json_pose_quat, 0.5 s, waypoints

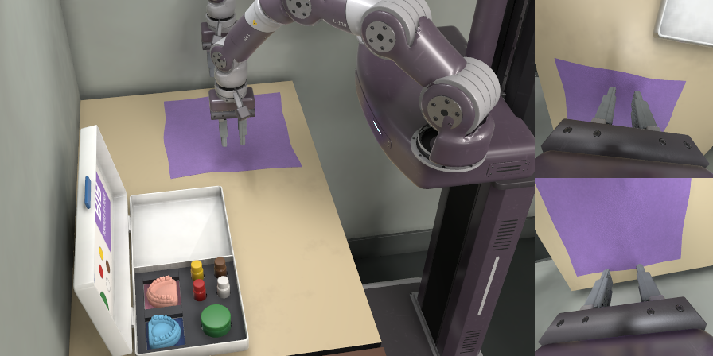R 397 -399 111, 1 0 -100, 100 -2 1, 44. L 402 -164 81, 0 0 -100, 100 -3 0, 30. Base. Camera 530 1082 1088, -12 -73 -67, -99 16 0
{"right": {"position": [0.397, -0.399, 0.111], "rotation": [0.004, 0.715, 0.699, 0.001], "gripper": 0.044}, "left": {"position": [0.402, -0.164, 0.081], "rotation": [0.001, -0.718, -0.696, -0.001], "gripper": 0.030}, "base": [0.000, 0.000, 0.000]}

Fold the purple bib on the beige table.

{"right": {"position": [0.397, -0.411, 0.073]}, "left": {"position": [0.402, -0.162, 0.052], "rotation": [0.000, -0.717, -0.697, -0.001], "gripper": 0.043}}
